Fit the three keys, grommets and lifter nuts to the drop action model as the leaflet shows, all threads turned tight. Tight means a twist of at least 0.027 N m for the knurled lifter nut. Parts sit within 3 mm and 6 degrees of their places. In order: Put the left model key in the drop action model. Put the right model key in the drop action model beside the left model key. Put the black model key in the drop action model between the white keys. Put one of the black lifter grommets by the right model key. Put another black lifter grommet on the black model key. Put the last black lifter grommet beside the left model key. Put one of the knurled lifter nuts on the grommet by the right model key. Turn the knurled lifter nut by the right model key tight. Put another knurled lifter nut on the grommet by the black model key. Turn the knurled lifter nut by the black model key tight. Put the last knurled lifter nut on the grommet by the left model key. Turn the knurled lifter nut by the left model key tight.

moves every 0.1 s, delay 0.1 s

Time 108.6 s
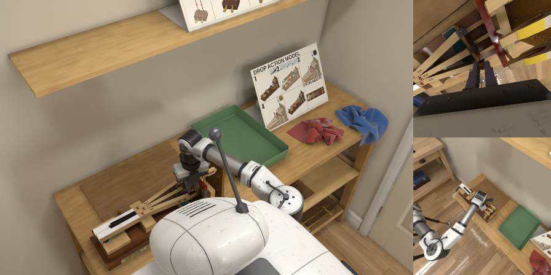C543 R485772477499600501594500535012e551714414

R500501500500556499500
R500501500500555500500
R500501500500555500500e498492499
R500501500499556499500
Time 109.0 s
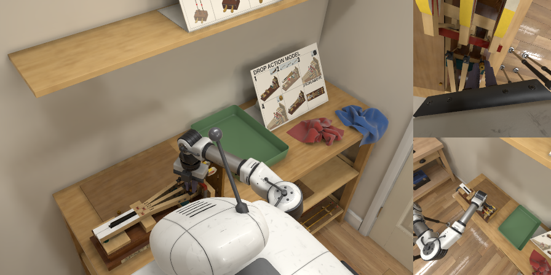C543 R485772477499600501586501449012e550709413

R501501500499556499500
R501501500500556500500
R501501499500555500500
R501501499500555499500
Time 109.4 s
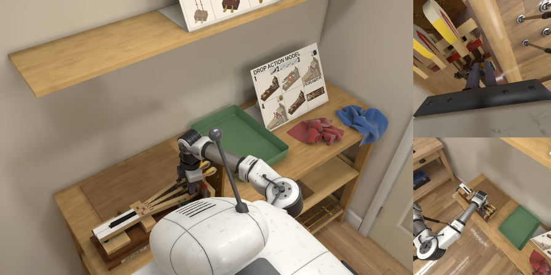C543 R485772477500600500533500406012e549704413

R501501499499552499500
R501501499499534500500
R501501499499514500500
hold
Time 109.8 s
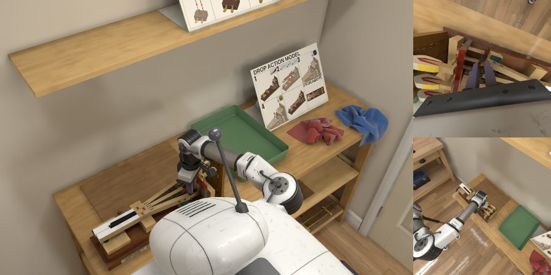C543 R485772477499600501458500409012e547699412

hold
R500500500500500500500
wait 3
R501501499500498500515
R501501499500496500506
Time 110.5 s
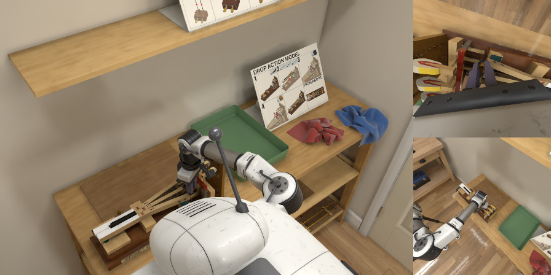C543 R485772477499600501455500410012e547698412

R501501499499493500500
R500501500500487500500
R499500500500471500500
R500500500500455500500
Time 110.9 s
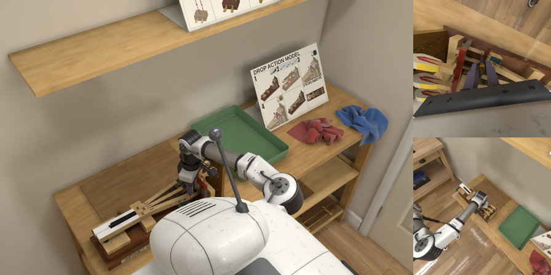C543 R485772477499600500469500405018e547699412

R500499500500446500500
R500500501500444500500
R500500500500444500500
R500500500500445501500
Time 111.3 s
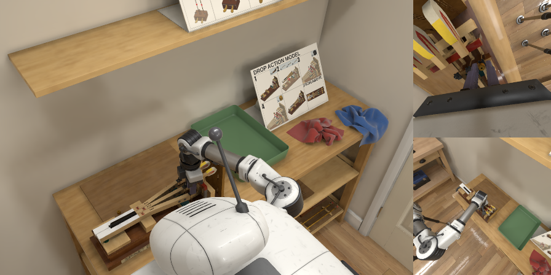C543 R485772477500600500543500410018e549704413

R500500500500445501500
R500500501501445500500e504515502
R500500500501444500500
R500500500500444500500
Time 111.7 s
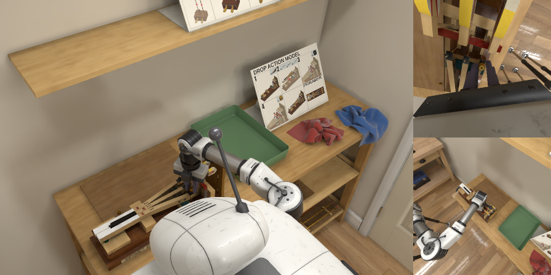C543 R485772477500600500594500467018e550710414

R500500500500445500500
R499500500500445500500
R500500500500445500500
R500500500500444500500
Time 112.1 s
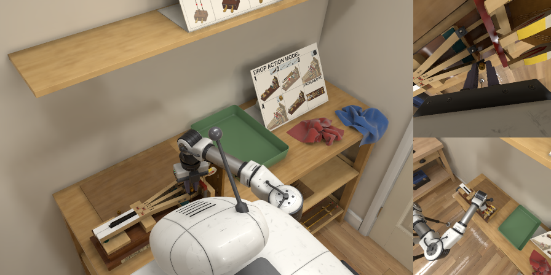C543 R485772477500600500590500544018e551714414

R500500500500444500500
R500500500500445500500
R500500500500445501500
R500500500500445500500
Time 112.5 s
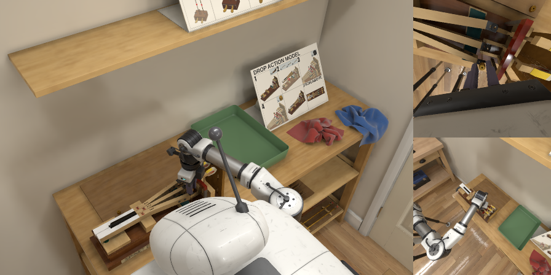C543 R485772477500600501532499595018e552717415

R500500500500444500500e500511502
R499500500500444500500
R500500500500445500500
R500500500500445500500
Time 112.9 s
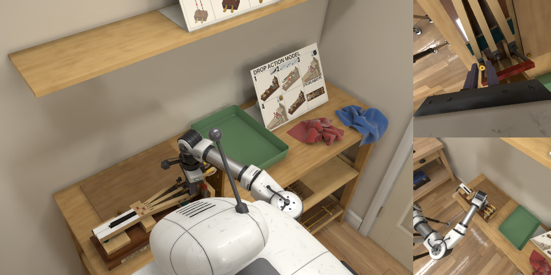C543 R485772477500600500455499589018e552722415

R500500500500444500500
R500500500500444500500
R500500500500445500500
R500500500500445500500
